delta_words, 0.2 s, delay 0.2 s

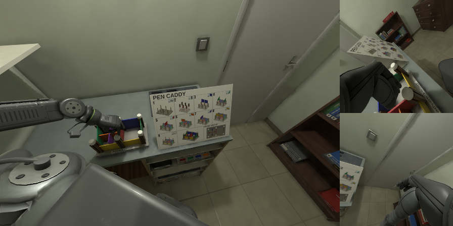R 429 113 255, 0 100 0, 39 0 92, 81, tips 13 -11 103, 18 89 104, 3 90 105, -10 90 102, -24 88 86. L -239 458 274, 0 100 0, -97 0 -22, 0, tips 17 -37 68, 14 -42 105, 5 -37 62, -9 -33 56, -18 -32 50. Base. Head 23 49. Camera 598, 0 75 66, 100 0 0

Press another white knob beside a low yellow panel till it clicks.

R right 2 near 1 tipaway 0t500500500i500500500m500500500r500500500 L right 87 up 18 away 19 tipaway 0 open 1t501500500i500501500m500500500r500501500l500500500 B500500500
